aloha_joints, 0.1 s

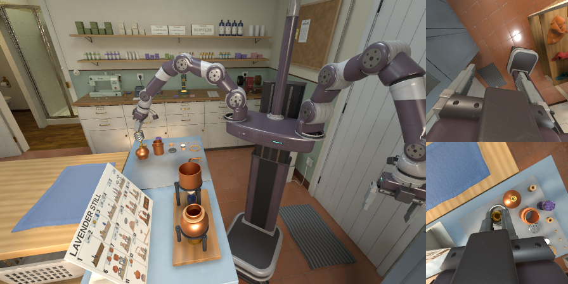R joints 67 42 20 72 -2 21 3, 287 -716 1103, 15 -38 -91, -92 -38 1, 22. L joints 45 17 33 93 0 37 -45, 332 456 1116, 0 0 -100, 0 -100 0, 94. Torso joints 886. Base. Camera 966 200 1585, -76 -44 -48, -50 86 1
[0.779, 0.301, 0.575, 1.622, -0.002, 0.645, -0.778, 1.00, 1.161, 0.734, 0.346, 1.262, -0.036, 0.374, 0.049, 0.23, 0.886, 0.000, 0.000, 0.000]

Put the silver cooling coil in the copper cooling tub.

[0.781, 0.299, 0.580, 1.619, 0.000, 0.646, -0.781, 1.00, 1.054, 0.625, 0.385, 1.369, -0.164, 0.366, 0.274, 0.00, 0.886, 0.000, 0.000, 0.000]
